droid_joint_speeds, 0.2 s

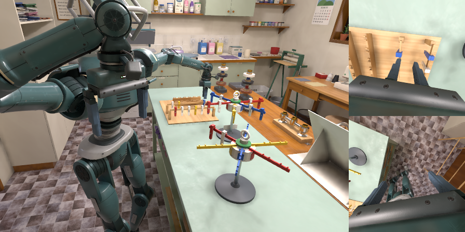R joints 147 70 -112 110 -60 114 -117, 331 -344 1291, -1 0 -100, -35 -94 0, 110. L joints 79 97 -99 61 -79 74 -9, 251 727 978, 0 -1 -100, 47 -88 1, 32. Torso joints 492. Base. Camera 602 -693 1511, -34 83 -44, 92 39 3

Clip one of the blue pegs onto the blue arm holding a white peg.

[0.00, 0.00, 0.00, 0.00, 0.00, 0.00, 0.00, 0.00, -0.16, -0.31, -0.23, -0.69, 0.40, -0.15, -0.08, 0.71, 0.000, 0.000, 0.000, 0.00]
